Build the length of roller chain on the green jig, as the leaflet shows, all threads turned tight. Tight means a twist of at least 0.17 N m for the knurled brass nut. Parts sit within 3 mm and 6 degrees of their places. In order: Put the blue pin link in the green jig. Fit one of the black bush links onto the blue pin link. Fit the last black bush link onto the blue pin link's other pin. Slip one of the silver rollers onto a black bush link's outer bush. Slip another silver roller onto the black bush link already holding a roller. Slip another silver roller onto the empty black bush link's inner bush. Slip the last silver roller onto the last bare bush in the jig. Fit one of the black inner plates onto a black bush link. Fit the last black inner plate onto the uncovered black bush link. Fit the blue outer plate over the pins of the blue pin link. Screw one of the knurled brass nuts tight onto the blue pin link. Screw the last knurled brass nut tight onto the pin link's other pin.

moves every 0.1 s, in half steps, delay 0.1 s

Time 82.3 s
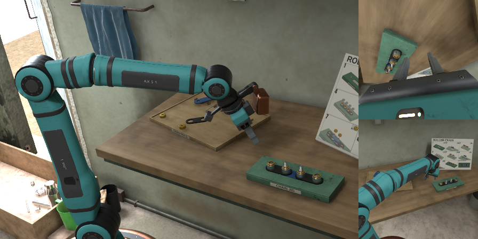C527 R526712613541591505488500599048

R434498615500504502500
R433502613
R433504613502504500500
R434508614502504500500
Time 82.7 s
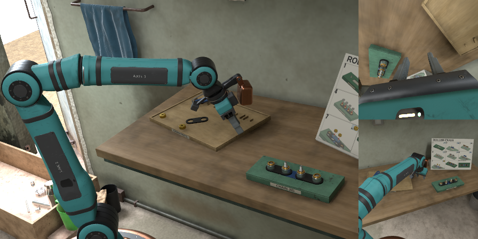C527 R516712632540592503490501600048

R435512614502504502500
R436514615502504502500
R434516613502504502500
R435518613
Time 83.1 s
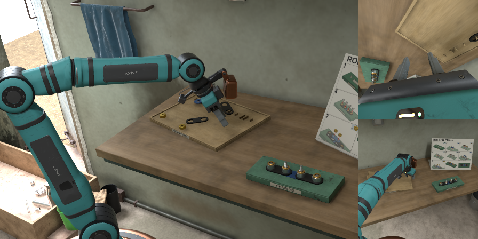C527 R505715651539592502493501600048

R436520612502504502500
R437524612
R437526612500504502500
R436530611
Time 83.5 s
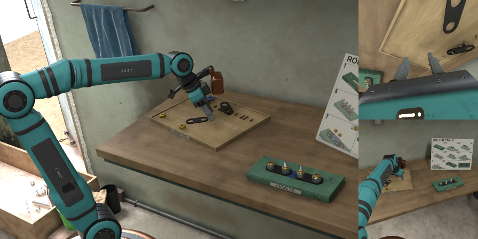C527 R495718669539592502495500600048

R439532607500504502500
R446528592
R459522571
R475514545
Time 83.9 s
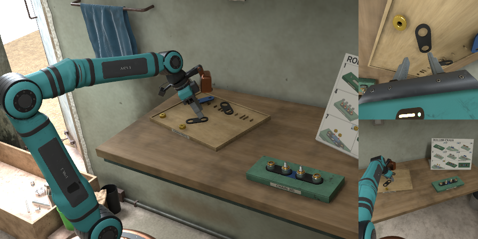C527 R485723686539592500497501600048

R487506524
R494502510502500500500
R498498502
hold
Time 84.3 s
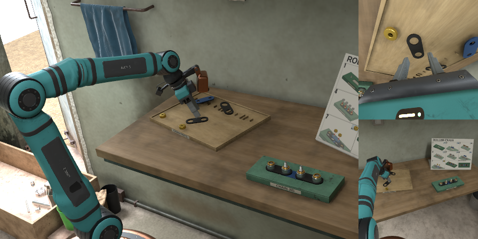C527 R483725691538592501497500600048

hold
hold
hold
R500498498
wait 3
R498506498
R498516498
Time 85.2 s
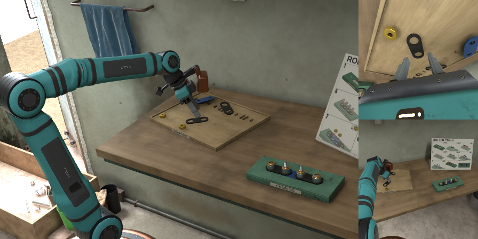C527 R483725691538592501497500600048

R498528498
R498532498
R498528498
R500518498
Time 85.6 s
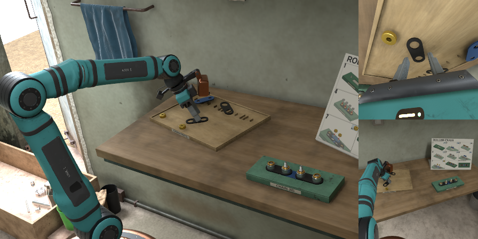C527 R483729690538592501497500600048

R500510498
hold
R498500498
R498498498500500500460
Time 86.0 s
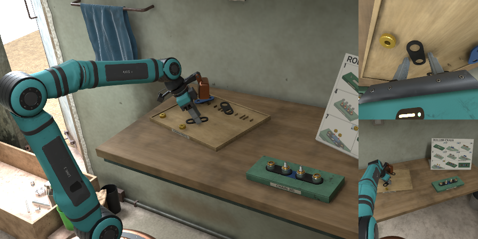C527 R483731690538592501497500600048

R498498498500500500460
R498498500500500500460
R498498500500500500490
R498498500500500500490
R498498498500500500490
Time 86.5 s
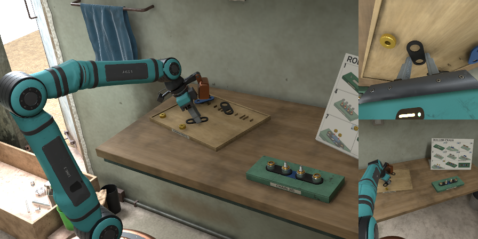C527 R483731690538592501497500600035

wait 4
R500488500
R500478498
R504462490500502500500
R513452476500504500500
R531448453500508500500
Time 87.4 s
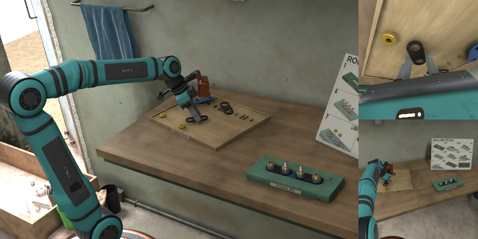C527 R483729690538592501497500600035

R547454429500512500500
R561462409500516500500
R567468395500518498500
R571472390500518498500
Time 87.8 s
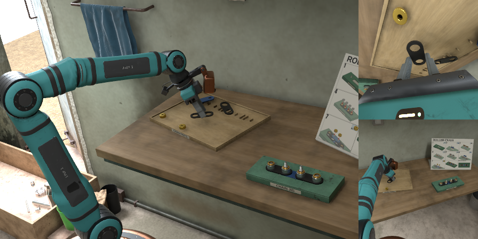C527 R490721680538593499503500600035

R572474388498518498500
R573476388498518500500
R573478388498518500500
R572478386498518498500
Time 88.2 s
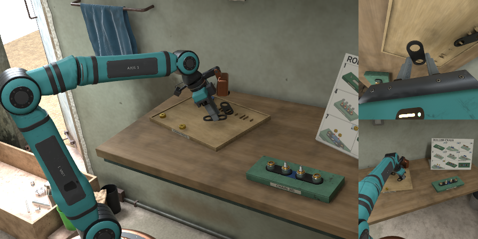C527 R502717663538593495513500599035

R571480386500520498500
R572484385498520498500
R574484386498520498500
R574488388498518500500
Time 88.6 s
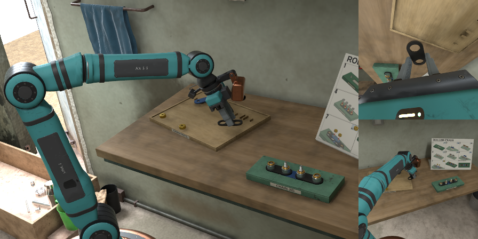C527 R514714644537593492524499597035

R575488386500518500500
R573490386500518500500
R574492385499520498500
R574494387497520499500
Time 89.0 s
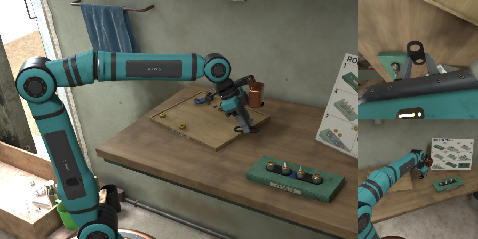C527 R526713626535593488533499594035

R574496386497520499500
R574498387497518499500
R574498387497518499500
R572500387499518498500
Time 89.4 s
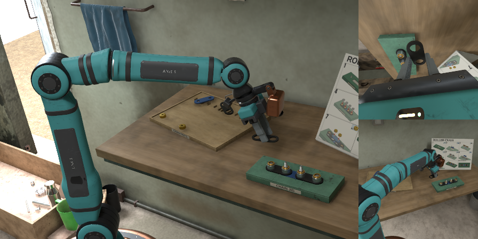C527 R539712607534593484544500590035

R573502388499518498500
R573504387499518498500
R573506391497518499500
R566512398498518501500
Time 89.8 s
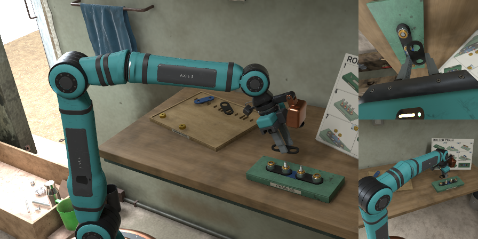C527 R551713589533593481552499585035

R556516411498516501500
R541516436499512498500
R523514461
R510508483
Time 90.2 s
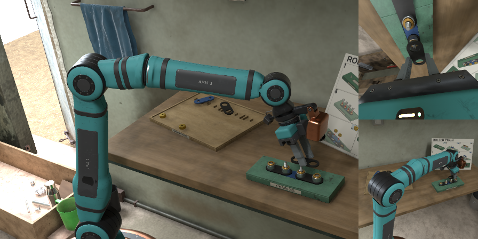C527 R561716573530593477560500580035

hold
R499498498500500500500
hold
hold
hold
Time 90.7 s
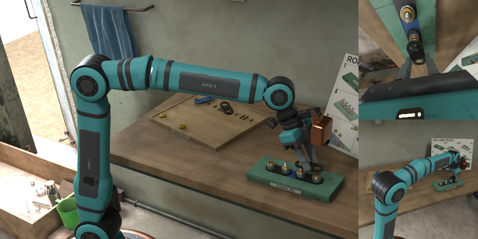C527 R563717571530592477561500579035

hold
R496496501
R496494501
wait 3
R497498502
R497502502500502500500
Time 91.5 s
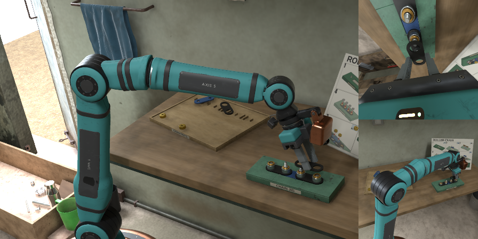C527 R563717571530592477561500579035

R497508502
R496516501
R496522501
R496524501
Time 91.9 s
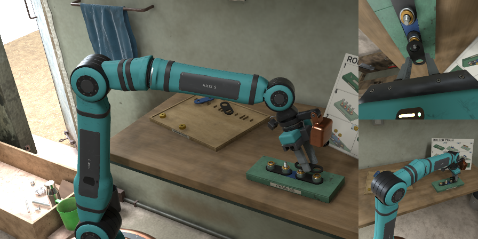C527 R563719571530592476562500579035

R497520500
R497516500
R497510500
R497506500
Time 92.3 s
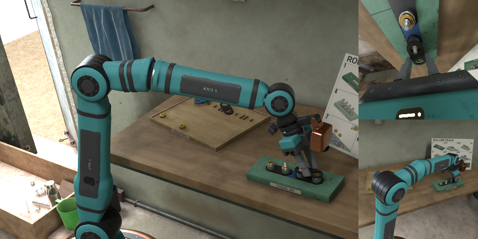C527 R563723571530592476562500579035

R498502501
hold
hold
hold
R497498500500500500511
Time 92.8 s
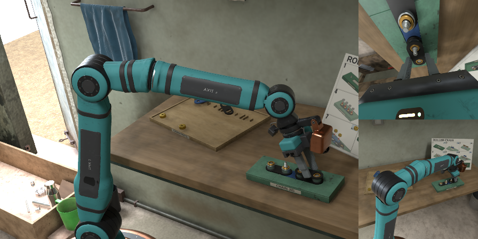C527 R563724571530592476562500579035

hold
hold
hold
R497494500
R497488500
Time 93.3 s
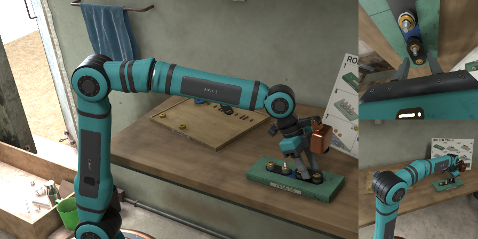C527 R563724571530592476562500579046

R496476501
R495460504
R493446513500502500503
R486444534500504500500
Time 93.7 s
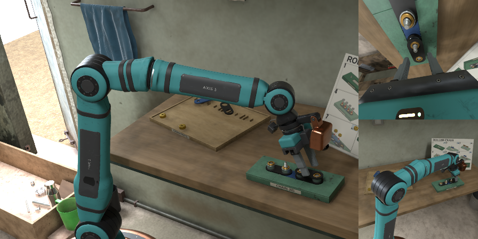C527 R562720571530593476562500579046

R475452558500508500500
R463466588500512500500
R455478606498514501500
R450486621500514503500
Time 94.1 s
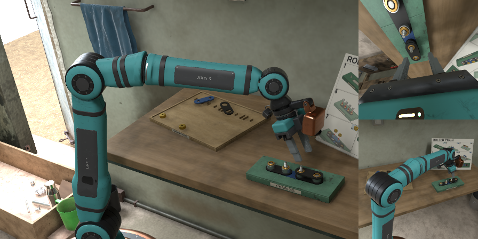C527 R560713579529593475565500576049

R449490623500516503500
R448490624500516503500
R448492625500516503500
R447494625500516503500
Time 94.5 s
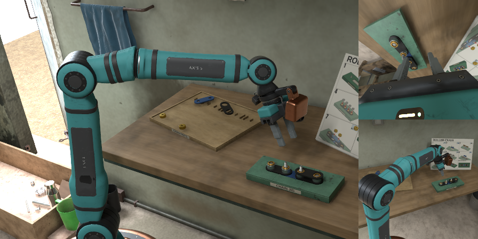C527 R551712602525593472572502569049

R449496625501516501500
R447500625501516501500
R449502625502516501500
R449502626500514503500
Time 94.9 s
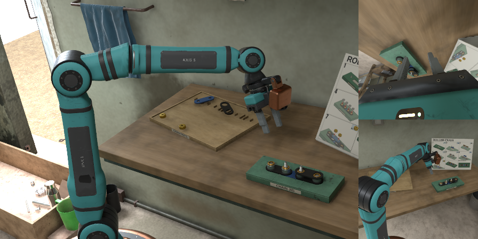C527 R543711622521593470578502562049

R449504625502514504500
R448506626502516504500
R447508625502516504500
R449510625501516503500
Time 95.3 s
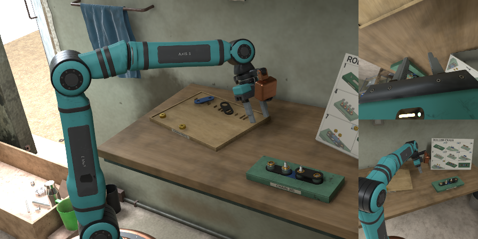C527 R534712643517593468583504555049

R449512624501516503500
R448514626501516503500
R448516625502516504500
R449518625503516504500
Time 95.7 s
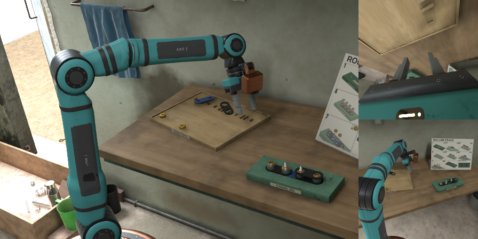C527 R526715663513593466588505547049

R448520624503516504500
R450522625501514503500
R450522622501514503500
R452524619501514503500
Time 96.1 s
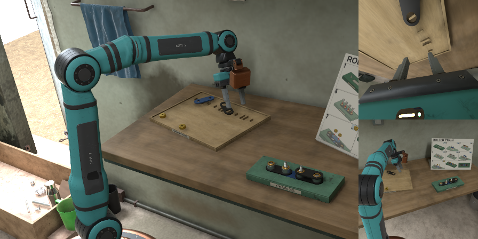C527 R518718684509593466592506539049

R455524611503514503500
R464520591503512503500
R473514567
R483508536502506501500
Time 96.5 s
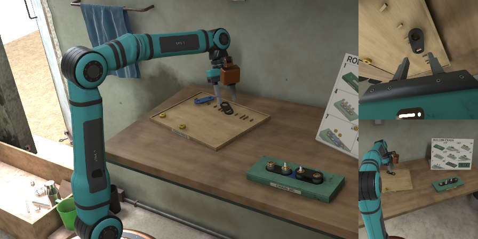C527 R511722701505594465594507533049

R492502516
hold
hold
hold
hold
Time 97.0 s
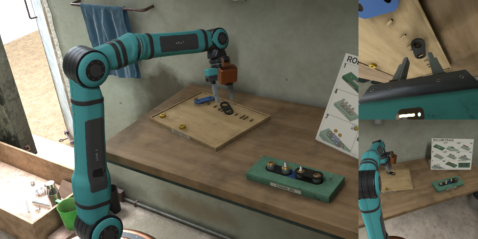C527 R510723705504594466595507531049

hold
R499500497
hold
hold
R501498498
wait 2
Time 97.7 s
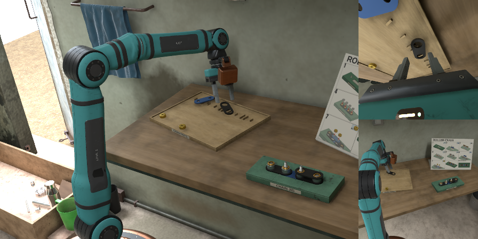C527 R510723704504594466595507531049

hold
R498498499500492500500
R498498499500482500500
R499498497499466497500
R499496497499452496500
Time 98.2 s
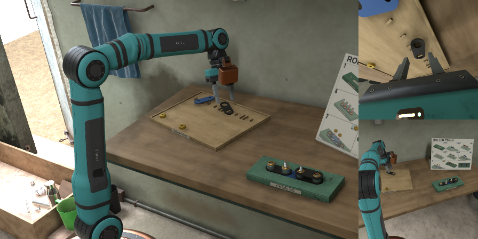C527 R510723704506594466594507534049

R498496499500440496500
R498496499500434496500
R498498499499432494500
R498498499499432494500
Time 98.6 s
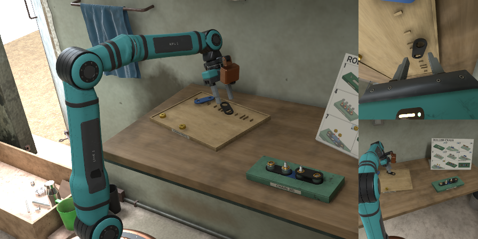C527 R510723704517594469579505561049

R499498499501432493500
R499498498503432495500
R500498497504430495500
R499498498502430496500
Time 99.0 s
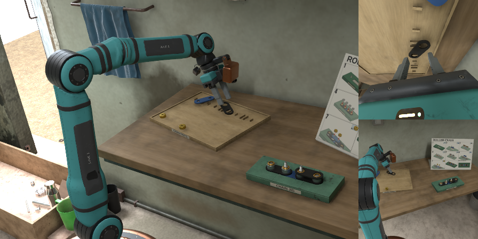C527 R510723704529593477554504584049

R500498500502430495500
R498498501503432495500
R500498500505432495500
R500496498505432495500
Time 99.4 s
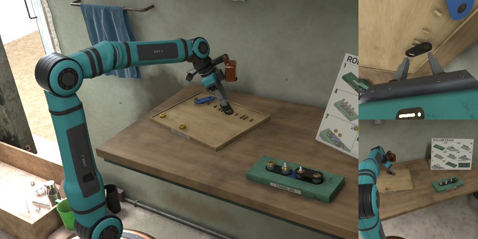C527 R510723704538592494512502599049

R500496498506430496500
R498496498504430496500
R498498498505430497500
R500498500505432497500
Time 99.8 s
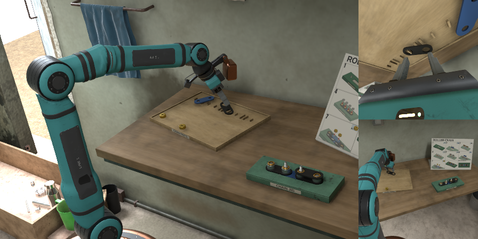C527 R510723704539591512473499596049

R498498499505432498500
R498498499505430498500
R498498499506430499500
R501498498506430499500
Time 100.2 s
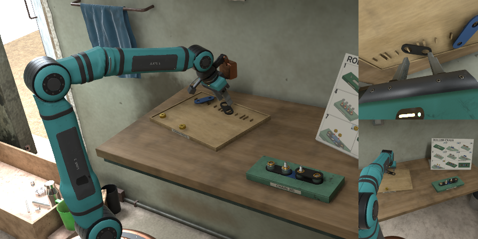C527 R510723704532590528438498579049

R501498499506430500500
R499498498504430502500
R499498498505430504500
R500498500506430503500
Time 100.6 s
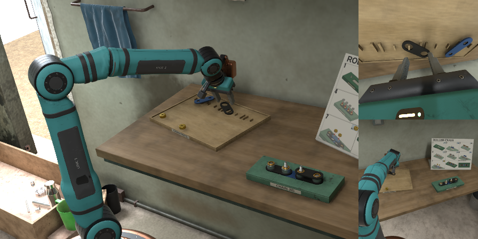C527 R511723704519589541413496549049

R498498501505430502500
R498498501505430503500
R498496500505432503500
R500498498504436504500
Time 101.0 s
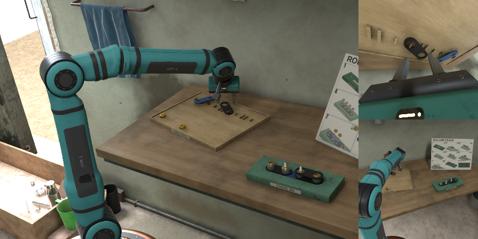C527 R511723704500588547401494511049

R500498498502448504500
R498498500502462502500
hold
hold
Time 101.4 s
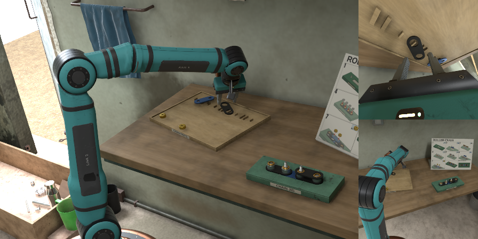C527 R511723704483587546403492479049

hold
hold
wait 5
R496506499
R496516499
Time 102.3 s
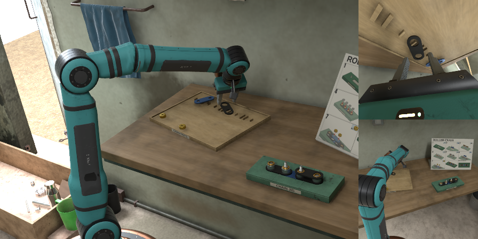C527 R511723704481587545403492475049

R496526499
R498532500
R498528500
R498520500
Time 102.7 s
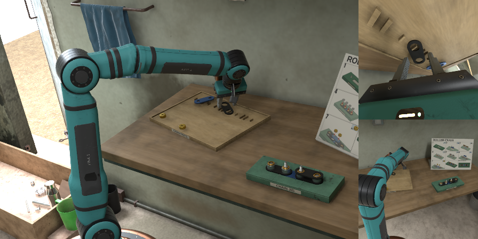C527 R511728704481587545403492475049

hold
hold
hold
R498498500500500498460
R498498500500500498460
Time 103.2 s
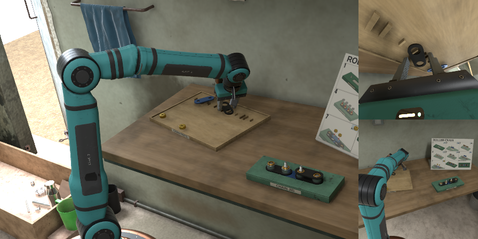C527 R511730704481587545403492475049

R498498500500500500460
hold
hold
R498496500500500500460
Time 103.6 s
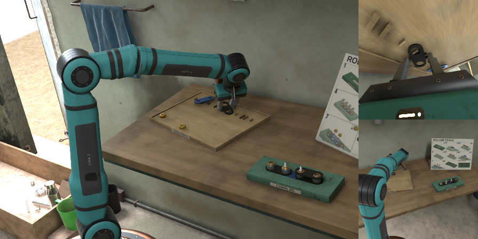C527 R511730704481587545403492475037

R498496500500500498490
R498496500500500498490
R498498500500498500490
hold
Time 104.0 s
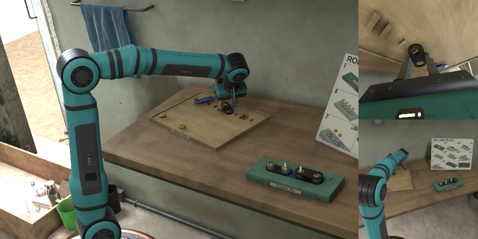C527 R511730704482587545403493475035

R498498500500500500500
hold
hold
hold
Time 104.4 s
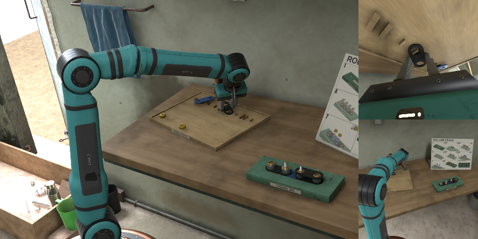C527 R511730704482587545403493475035

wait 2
R498488500
R499478498
R501462490500506500500
R504450476498514500500
R510448451498530500500
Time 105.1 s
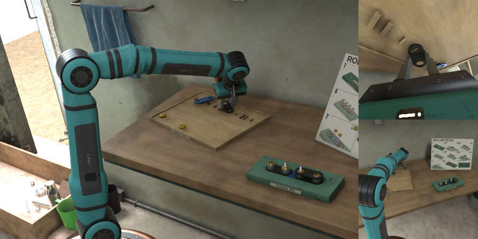C527 R511727704482587545403493476035

R517454426497544497500
R524462405496558497500
R526468394496564498500
R527472391494568498500
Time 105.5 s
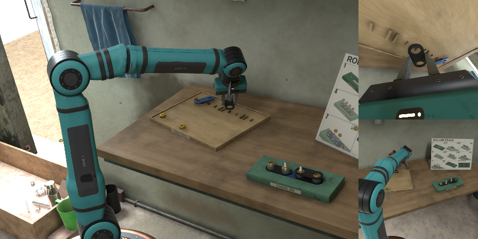C527 R513720694492588547400493497035

R527474390494568498500
R527476390494568499500
R527476390493568498500
R527478390493568498500
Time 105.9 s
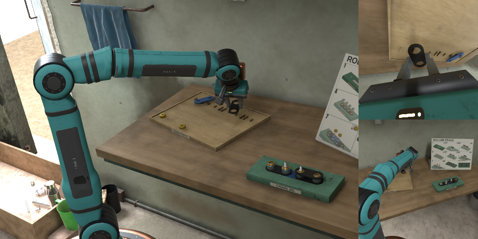C527 R518716676510589544406493535035

R526480389493568499500
R527484387496568500500
R529486388496568501500
R527488388494568500500
